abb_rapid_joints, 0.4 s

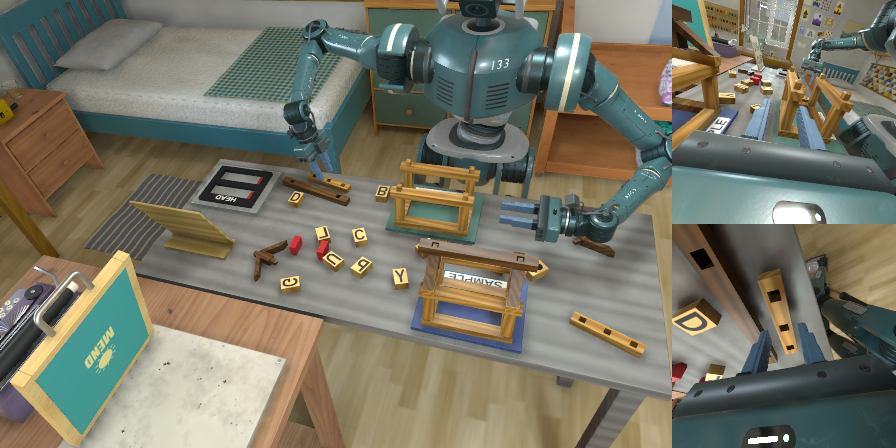R joints 94 118 -115 128 -87 68 -73, 218 -406 47, 6 30 -95, -98 18 0, 38. L joints -3 54 -17 112 -40 59 -93, 341 141 132, 6 -100 0, -100 -6 0, 37. Torso joints 433. Base. Camera 1253 183 1001, -62 -35 -70, -38 92 -12
T_ROB_R: MoveAbsJ [94.0,117.9,-114.9,127.7,-87.1,68.3,-73.4], vmax, fine, tool0;
T_ROB_R: g_MoveTo 38.0;
T_ROB_L: MoveAbsJ [-3.2,53.9,-17.3,112.4,-39.6,58.6,-93.3], vmax, fine, tool0;
T_ROB_L: g_MoveTo 36.8;
Set_torso [433.0];
Set_base [0.0,0.0,0.0];

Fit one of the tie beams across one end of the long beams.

T_ROB_R: MoveAbsJ [92.5,114.8,-120.2,126.8,-90.2,61.7,-71.8], vmax, fine, tool0;
Set_base [-0.1,0.0,0.0];
